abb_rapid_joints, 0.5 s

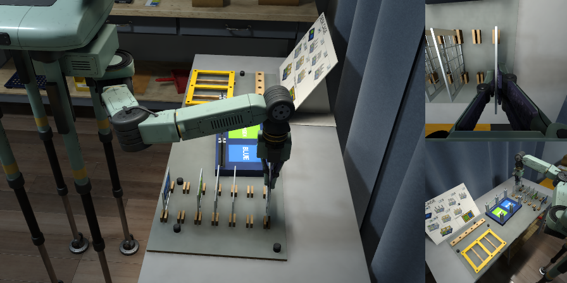R joints 72 103 -80 78 -79 102 -81, 720 -303 951, 0 0 -100, 100 -1 0, 2. Torso joints 610. Base. Camera 636 -1171 1767, -6 78 -62, 100 8 0
MoveAbsJ [71.7,102.8,-80.1,77.9,-79.1,102.2,-81.1], vmax, fine, tool0;
g_MoveTo 2.3;
Set_torso [610.0];
Set_base [0.0,0.0,0.0];

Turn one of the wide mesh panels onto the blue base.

MoveAbsJ [71.5,104.0,-79.3,77.6,-78.1,103.3,-79.6], vmax, fine, tool0;
g_MoveTo 0.0;
